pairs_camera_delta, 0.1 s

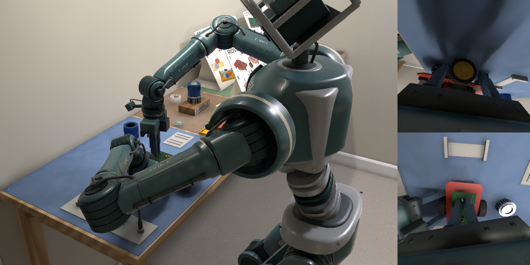R -135 54 1286, 0 88 48, 26 -46 85, 11. L -133 149 1246, 29 53 80, -85 -23 47, 70. Base. Camera 745, 0 -88 -47

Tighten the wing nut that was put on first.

R: position x=+0 y=+0 z=+0 rotation rx=-0.1 ry=+24.0 rz=+13.2 grip=-11 | L: position x=+0 y=+0 z=+0 | base forward=+0 left=+0 turn_left=+0.0
